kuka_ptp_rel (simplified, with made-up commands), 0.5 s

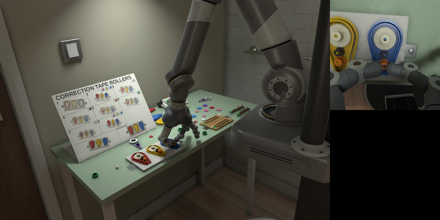R joints -3 21 18 140 -61 19 166, 433 105 31, 20 -6 -98, -12 -99 3, 5, tips 0 -17 158, 30 106 171, 0 12 161, -30 105 171. Torso joints 674. Base. Camera -177 801 569, 63 -67 -39, -75 -66 -7

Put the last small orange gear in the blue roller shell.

PTP_REL {A1 -3.02, A2 0.61, A3 -3.32, A4 -0.08, A5 0.21, A6 -1.51, A7 0.76}
GRIP(0.0)
